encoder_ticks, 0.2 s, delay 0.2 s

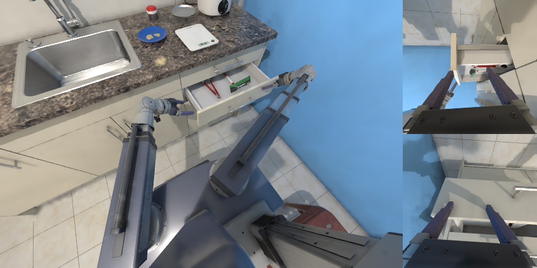R joints 70 98 98 33 -77 -71, 396 -735 89, 58 -2 -81, 4 100 0, 80. L joints -25 4 16 45 -64 -66, 463 -187 131, 13 -76 -64, 98 17 0, 80. Torso joints 416. Camera 15 -32 725, 40 -22 -89, -48 -88 0
2839,98,98,2426,1172,1239,80,1766,4,16,2555,1319,1296,80,416

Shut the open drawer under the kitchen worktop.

2754,116,116,2409,1219,1315,80,1766,4,16,2555,1319,1296,80,416
